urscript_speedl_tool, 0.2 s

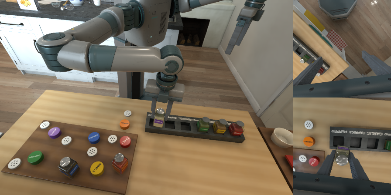R 79 470 395, -1 100 1, 98 1 -19, 44. L 424 275 668, 0 100 0, 65 0 76, 128. Base. Camera 593, 4 68 73, 100 -5 0

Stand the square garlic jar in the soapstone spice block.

speedl(in_tool([0.074, 0.253, 0.016, -0.01, -0.01, -0.18]), a=5) # right
rq_move(188) # right
speedl(in_tool([0.000, 0.000, 0.000, 0.00, 0.00, 0.00]), a=5) # left
rq_move(0) # left
set_base([0.000, 0.000, 0.00])
